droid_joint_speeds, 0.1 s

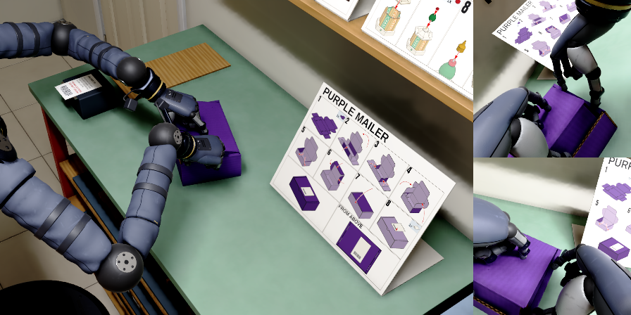R joints 40 42 -47 113 35 -70 69, 556 -127 87, 8 39 -92, 99 -13 3, 44, tips 19 7 125, 17 89 126, 7 44 73, -10 41 64, -21 39 58. L joints 65 23 -76 103 38 -64 45, 550 -44 102, 13 -9 -99, -81 56 -16, 47, tips 16 -5 125, 14 -92 125, 6 -43 73, -10 -41 65, -21 -39 58. Torso joints 681. Base. Camera 96 -1261 1182, 33 67 -67, 90 -44 -1

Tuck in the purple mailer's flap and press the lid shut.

[0.00, 0.00, 0.00, 0.00, -0.01, -0.01, 0.00, 0.49, 0.000, 0.000, 0.000, 0.000, 0.000, 0.000, 0.000, 0.000, 0.000, 0.000, 0.000, 0.000, 0.000, 0.000, 0.000, 0.14, -0.19, -0.03, -0.23, 0.55, -0.48, -0.16, 0.57, 0.000, 0.000, 0.000, 0.000, 0.000, 0.000, 0.000, -0.001, -0.019, 0.000, 0.000, -0.016, -0.001, 0.005, -0.016, 0.001, 0.000, 0.000, 0.00]
